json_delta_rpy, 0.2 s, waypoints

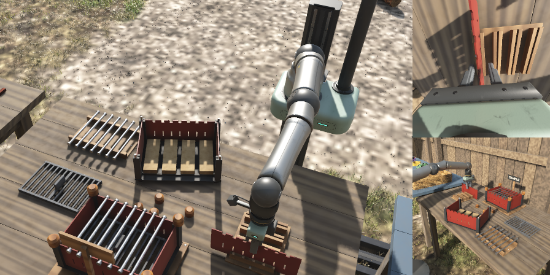R 782 36 104, 4 0 -100, -100 -1 -4, 32. Base. Camera 1513 135 1189, -69 -25 -68, -37 93 3

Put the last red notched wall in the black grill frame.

{"arm": {"position": {"x": 0.0, "y": 0.0, "z": -16.0}, "rotation": {"roll": -0.1, "pitch": -0.3, "yaw": 0.2}}}
